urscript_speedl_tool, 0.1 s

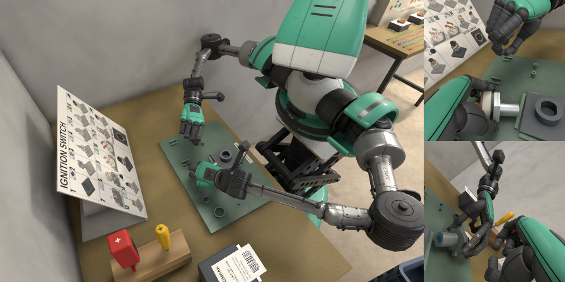R -61 634 555, -19 80 -57, 22 -53 -82, 2, tips 17 34 107, 19 60 108, 6 43 74, -9 40 67, -22 39 59. L 2 694 487, 13 86 50, 94 6 -34, 53, tips 3 -34 125, 28 -98 127, 4 -107 125, -13 -107 122, -21 -39 60. Base. Camera 745, 0 74 67, 100 0 0

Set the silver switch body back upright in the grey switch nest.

speedl(in_tool([0.000, 0.000, 0.000, 0.00, 0.00, 0.00]), a=5) # right
rq_move(250) # right
set_thumb([0.000, 0.000, 0.000]) # right
set_index([0.000, 0.000, 0.000]) # right
set_middle([0.000, 0.000, 0.000]) # right
set_ring([0.000, 0.000, 0.000]) # right
set_little([0.000, 0.000, 0.000]) # right
speedl(in_tool([0.000, -0.003, -0.008, 0.00, 0.00, 0.00]), a=5) # left
rq_move(149) # left
set_thumb([0.008, 0.055, 0.024]) # left
set_index([0.004, -0.013, -0.002]) # left
set_middle([0.000, 0.000, 0.000]) # left
set_ring([0.000, 0.000, 0.000]) # left
set_little([0.000, 0.000, 0.000]) # left
set_base([0.000, 0.000, 0.00])
